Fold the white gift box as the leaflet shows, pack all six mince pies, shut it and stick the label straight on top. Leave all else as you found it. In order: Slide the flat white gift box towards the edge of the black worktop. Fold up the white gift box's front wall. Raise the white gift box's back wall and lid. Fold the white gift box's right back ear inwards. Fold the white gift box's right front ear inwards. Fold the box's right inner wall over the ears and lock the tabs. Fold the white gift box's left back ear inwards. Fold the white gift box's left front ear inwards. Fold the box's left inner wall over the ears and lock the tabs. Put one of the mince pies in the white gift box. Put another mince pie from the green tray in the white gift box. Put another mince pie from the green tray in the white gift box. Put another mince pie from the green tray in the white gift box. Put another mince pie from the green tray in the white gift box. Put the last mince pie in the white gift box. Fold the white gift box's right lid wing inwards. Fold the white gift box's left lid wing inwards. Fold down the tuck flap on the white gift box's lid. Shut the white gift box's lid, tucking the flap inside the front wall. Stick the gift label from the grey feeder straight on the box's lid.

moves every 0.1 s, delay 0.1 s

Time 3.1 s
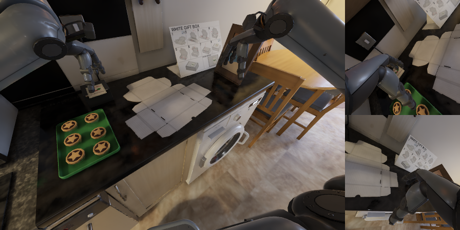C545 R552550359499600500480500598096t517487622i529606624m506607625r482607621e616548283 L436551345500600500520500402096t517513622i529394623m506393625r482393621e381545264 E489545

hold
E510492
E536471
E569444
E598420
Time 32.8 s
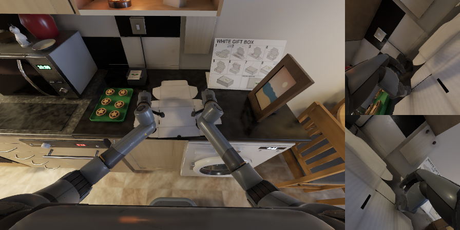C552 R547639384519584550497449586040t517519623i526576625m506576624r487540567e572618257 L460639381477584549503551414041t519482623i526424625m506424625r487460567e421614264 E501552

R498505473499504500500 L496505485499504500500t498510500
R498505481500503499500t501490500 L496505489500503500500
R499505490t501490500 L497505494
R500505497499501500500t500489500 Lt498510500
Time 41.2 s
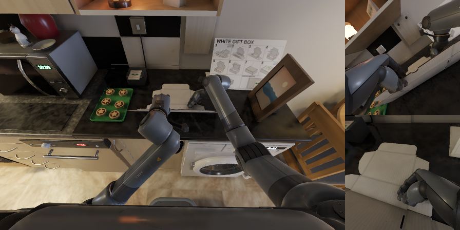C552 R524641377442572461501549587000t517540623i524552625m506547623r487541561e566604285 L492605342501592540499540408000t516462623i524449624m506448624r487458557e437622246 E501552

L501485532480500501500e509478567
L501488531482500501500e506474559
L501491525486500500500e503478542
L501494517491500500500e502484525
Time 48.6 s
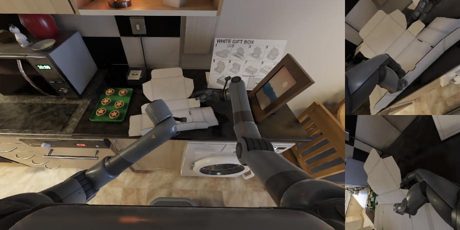C552 R531630381406510468478555581053t517512623i527581624m506583624r487540567e566600289 L492634335500599485499485401000t517462623i524448624m506450623r486457556e426615265 E501552

R502495492516492506500
R502494491515492505500m500497500
R502494489515491504500 L501505500
R502493488516489502500m500496500
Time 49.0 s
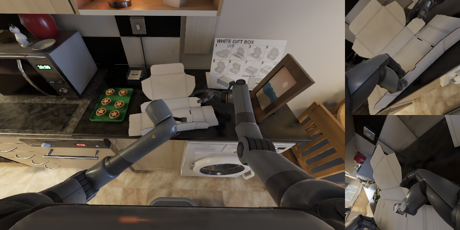C552 R532628377409510460464531588053t517512623i527581624m506582624r487540567e567600289 L492634335500599485499485401000t517462623i524448624m506450623r486457556e426615265 E501552

R501493487515490499500
R500494486514491496500
R499495484513494492500m500495500
R498495483512497488500e505519477
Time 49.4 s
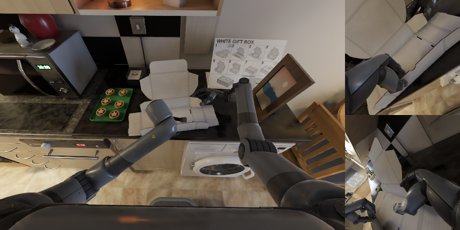C552 R533625371416524452453512588053t517512623i527581624m506583625r487540567e568601288 L492634335500599485499485401000t517462623i524448624m506450623r486457556e426615265 E501552

R497496482512498486500m500495500e511518474
R497496481512497486500e509516475
R497498482512498488500e505515476
R497499484514499490500
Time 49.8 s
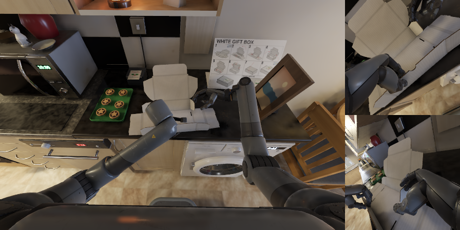C552 R533624364425549457452504588051t517512623i527581624m506578624r487540567e571608277 L492634335500599485499485401000t516462622i524448624m506450623r486457556e426615265 E501552

R499503485516499494500m500502500
R500507484517499498500m500503500
R500508485518500499500m500503500
R500508486518500500500m500502500e507510470
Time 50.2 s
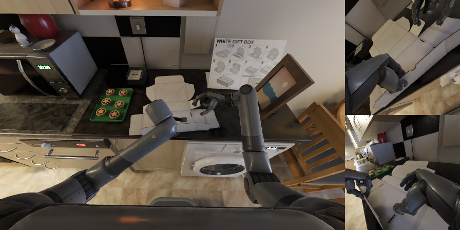C552 R532625358429563469452489587051t517512623i527581624m506579624r487540567e571615266 L492634335500599485499485401000t516462622i524448624m506450623r486457556e426615265 E501552

R499509487516500500500e508507473
R500509489513500500500
R500508492510499501500
R500507494508499500500
